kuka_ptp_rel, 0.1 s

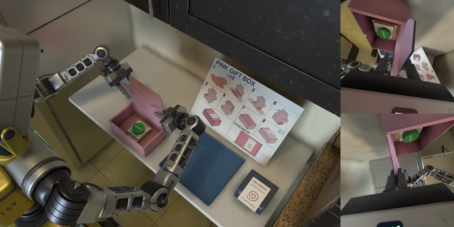R joints 43 21 -23 70 94 -86 107, 531 -78 961, -1 91 -42, -100 -3 -3, 7. L joints 50 23 -32 80 81 -88 125, 529 75 976, 4 -71 -71, 100 2 3, 43. Torso joints 431. Base. Camera 42 -587 1904, 44 40 -80, 67 -75 0

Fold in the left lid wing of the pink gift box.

R: GRIP(1.2)
L: PTP_REL {A1 0.21, A2 0.40, A3 0.31, A4 0.23, A5 0.36, A6 -0.49, A7 0.10}
L: GRIP(44.9)
